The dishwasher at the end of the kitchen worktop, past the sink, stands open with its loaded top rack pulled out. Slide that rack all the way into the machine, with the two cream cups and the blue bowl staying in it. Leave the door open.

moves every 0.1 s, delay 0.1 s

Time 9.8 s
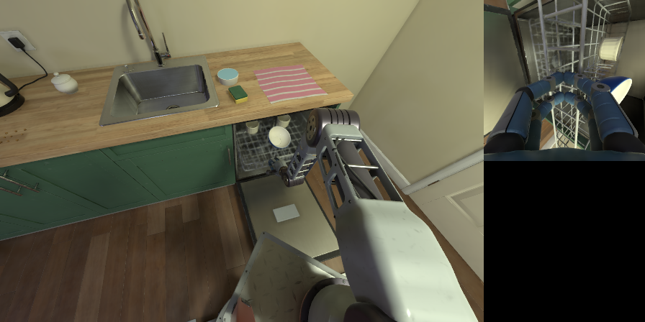C557 R544715389480562576484422560000t518492646i518505646m482506645r482493646e555583326

R487499547
R488500545501500500500r500504498
R488499543501500500500
R490500538502500501500i500497498
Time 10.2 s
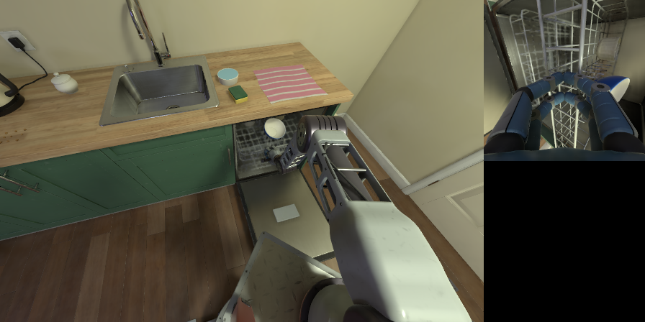C557 R539715408480561577484421559000t518492646i518505646m482506645r482493646e551590325

R491499533
R494501527m500497499
R494500522
R495500517501500500500
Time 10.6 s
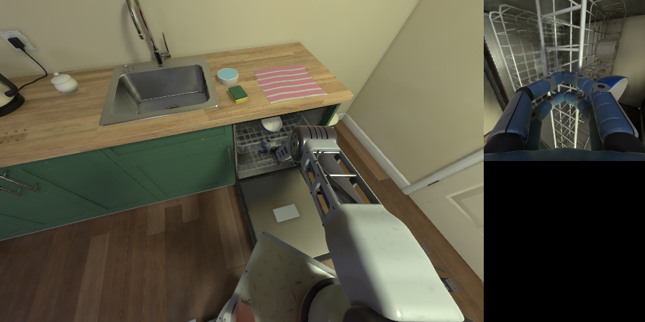C557 R536715421479560578485420558000t518492646i518505646m482506645r482493646e549597323

R496500514
R497500512
R498500509
R498500507
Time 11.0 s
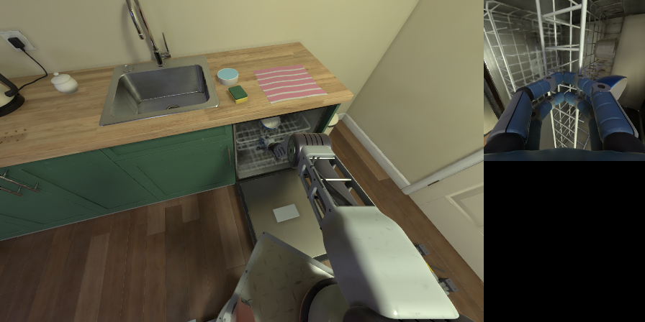C557 R534715427479559578485419557000t518492646i518505646m482506645r482493646e548602322

R499500506
Ri500497499m500499499r500504498
Ri500498500r500504498
hold
